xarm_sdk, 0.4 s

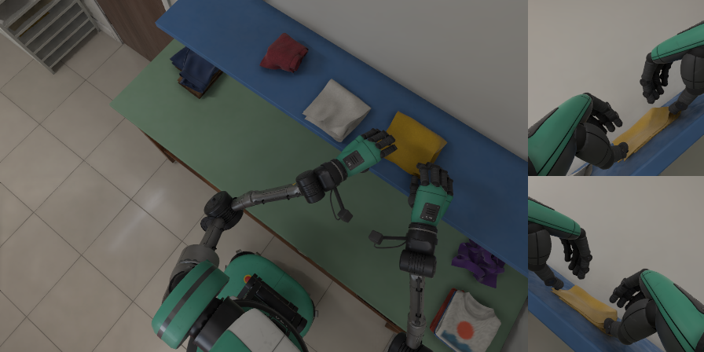R 610 -58 481, 76 31 -56, 52 22 83, 25, tips 15 27 124, 21 66 125, 4 67 125, -13 67 122, -27 69 109. L 611 42 482, 77 -31 -56, -52 22 -83, 25, tips 15 -26 124, 21 -67 125, 4 -66 125, -13 -67 122, -28 -69 109. Base. Camera 208 121 1219, 21 17 -96, 61 -80 0
right.set_servo_cartesian([610.5, -57.6, 481.1, 124.4, 0.2, 112.2])
right.set_gripper_position(220)
right.move_thumb(14.6, 26.8, 124.1)
right.move_index(21.2, 66.5, 125.5)
right.move_middle(4.0, 66.9, 125.0)
right.move_ring(-12.9, 66.9, 121.7)
right.move_little(-27.4, 68.7, 109.4)
left.set_servo_cartesian([610.5, 42.0, 481.5, -124.1, 0.2, -112.3])
left.set_gripper_position(222)
left.move_thumb(14.9, -26.4, 124.0)
left.move_index(21.1, -66.5, 125.5)
left.move_middle(3.7, -66.4, 125.0)
left.move_ring(-12.7, -67.1, 121.6)
left.move_little(-27.8, -69.3, 109.4)
base.move(0.0, 0.0, 0.0)

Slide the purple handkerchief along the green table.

right.set_servo_cartesian([579.0, -58.1, 483.0, 125.0, 0.2, 112.0])
right.move_thumb(14.6, 26.9, 124.1)
right.move_index(21.2, 66.4, 125.5)
right.move_middle(4.5, 67.5, 125.3)
right.move_ring(-12.9, 67.0, 121.7)
right.move_little(-27.3, 68.8, 109.4)
left.set_servo_cartesian([578.6, 42.1, 484.4, -124.7, 0.1, -112.3])
left.move_thumb(14.7, -26.2, 123.6)
left.move_index(21.2, -66.4, 125.5)
left.move_middle(3.7, -66.3, 125.0)
left.move_ring(-12.0, -67.2, 121.3)
left.move_little(-27.9, -68.9, 108.7)
base.move(-0.1, 0.0, 0.0)
